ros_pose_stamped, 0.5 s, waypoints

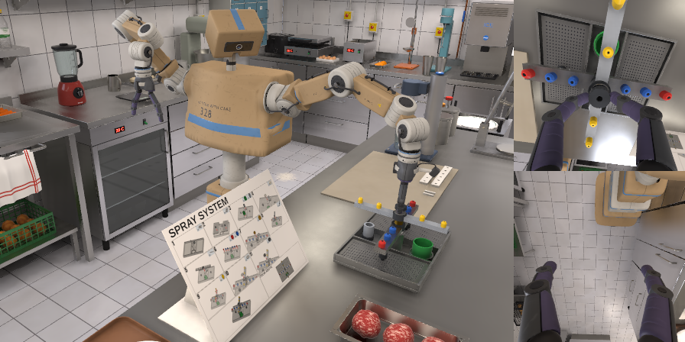R 288 -192 289, 0 0 -100, 0 100 0, 126, tips 0 -74 146, 0 74 147. L 197 765 157, -1 0 -100, 98 21 -1, 27, tips 0 23 146, 0 -21 146. Base. Camera 1407 1064 774, -76 -51 -40, -56 83 1
right_pose: {position: {x: 0.2877, y: -0.1922, z: 0.2894}, orientation: {x: -0.001, y: -1.000, z: 0.000, w: 0.001}}
right_gripper: {position: 0.1261}
right_thumb: {thumb_x: 0.0000, thumb_y: -0.0744, thumb_z: 0.1461}
right_index: {index_x: 0.0000, index_y: 0.0736, index_z: 0.1467}
left_pose: {position: {x: 0.1971, y: 0.7645, z: 0.1572}, orientation: {x: -0.628, y: -0.778, z: 0.003, w: 0.004}}
left_gripper: {position: 0.0273}
left_thumb: {thumb_x: 0.0000, thumb_y: 0.0225, thumb_z: 0.1455}
left_index: {index_x: 0.0000, index_y: -0.0214, index_z: 0.1464}
base: {forward: 0.0000, left: 0.0000, turn_left: 0.000}

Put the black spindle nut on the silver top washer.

right_pose: {position: {x: 0.2877, y: -0.1921, z: 0.2894}, orientation: {x: -0.001, y: -1.000, z: 0.000, w: 0.000}}
left_pose: {position: {x: 0.1978, y: 0.7654, z: 0.1561}, orientation: {x: -0.934, y: -0.357, z: -0.003, w: 0.000}}
left_gripper: {position: 0.0126}
left_thumb: {thumb_x: 0.0000, thumb_y: 0.0069, thumb_z: 0.1400}
left_index: {index_x: 0.0000, index_y: 0.0026, index_z: 0.1368}
